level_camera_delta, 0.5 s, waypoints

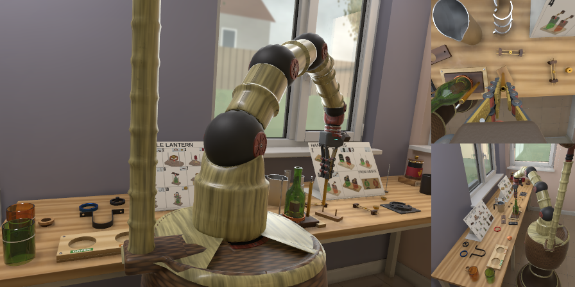R 486 303 1231, 0 100 0, 93 0 36, 11. Base. Camera 486, 1 16 99, 100 -6 0

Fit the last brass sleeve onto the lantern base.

R479366488500500500489 B500500500
